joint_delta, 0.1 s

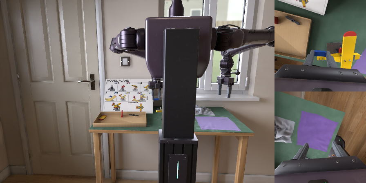R joints 112 81 -127 117 -75 -4 14, 366 -372 213, -1 0 -100, -94 -34 1, 76. L joints 87 25 -107 99 -72 -6 -6, 436 78 170, 0 1 -100, 18 -98 -1, 37. Torso joints 843. Base. Camera -915 117 514, 97 7 -21, 7 -100 -1

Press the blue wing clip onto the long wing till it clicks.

R500500500500501500500500 L506389495457506518607464 B500500500
